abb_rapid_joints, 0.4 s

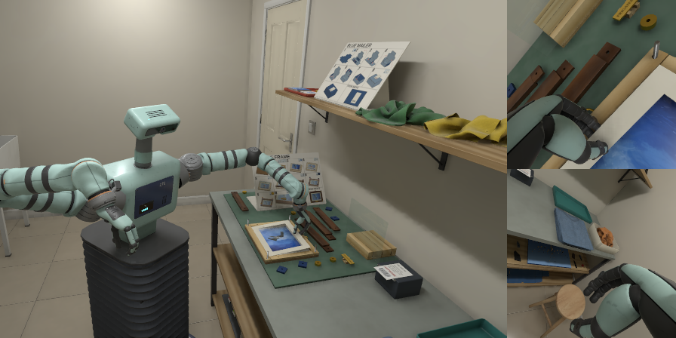R joints 65 120 -31 123 128 -79 57, 408 -357 1153, 0 0 -100, 100 3 0, 33, tips 13 17 105, 20 62 105, 6 62 105. L joints 80 81 -87 80 112 -78 91, 528 449 877, -28 -34 -90, -58 -69 44, 11, tips 13 -28 105, 20 -52 107, 5 -51 106. Torso joints 218. Base. Camera 1063 -812 1635, -50 80 -33, 84 54 5
T_ROB_R: MoveAbsJ [64.8,119.5,-30.7,123.0,128.0,-79.4,56.9], vmax, fine, tool0;
T_ROB_R: g_MoveTo 32.8;
T_ROB_R: Set_thumb [12.8,16.5,104.6];
T_ROB_R: Set_index [20.1,62.1,105.0];
T_ROB_R: Set_middle [5.6,61.8,105.1];
T_ROB_L: MoveAbsJ [79.9,81.2,-86.5,80.3,112.4,-78.2,90.8], vmax, fine, tool0;
T_ROB_L: g_MoveTo 11.2;
T_ROB_L: Set_thumb [12.8,-27.6,105.0];
T_ROB_L: Set_index [19.8,-52.1,106.6];
T_ROB_L: Set_middle [5.2,-50.6,106.2];
Set_torso [217.6];
Set_base [0.0,0.0,0.0];

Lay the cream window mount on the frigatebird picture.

T_ROB_R: MoveAbsJ [64.8,119.4,-30.7,123.0,127.9,-79.5,57.0], vmax, fine, tool0;
T_ROB_R: g_MoveTo 32.6;
T_ROB_R: Set_thumb [12.8,16.9,103.8];
T_ROB_R: Set_middle [5.5,61.3,105.1];
T_ROB_L: MoveAbsJ [80.3,83.0,-87.4,86.5,103.5,-75.5,97.3], vmax, fine, tool0;
T_ROB_L: g_MoveTo 28.5;
T_ROB_L: Set_thumb [12.9,-19.0,104.5];
T_ROB_L: Set_index [19.7,-60.0,105.1];
T_ROB_L: Set_middle [5.2,-59.2,105.4];
